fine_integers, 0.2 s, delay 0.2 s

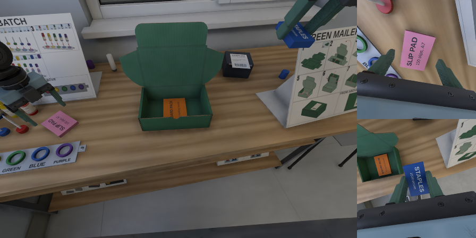R 509 -244 1087, 38 0 -93, 1 -100 1, 39. L 572 416 825, 0 0 -100, 83 -56 0, 90. Base. Camera 219 -5 1204, 62 -4 -79, -6 -100 0
50895,-24440,108743,30792,172,6029,3870,57247,41610,82457,27706,14783,-87,9001,0,0,0

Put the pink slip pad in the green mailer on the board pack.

50856,-24438,108802,30790,178,6038,2715,57252,41539,80848,27705,14765,-15,9001,-6,15,-1
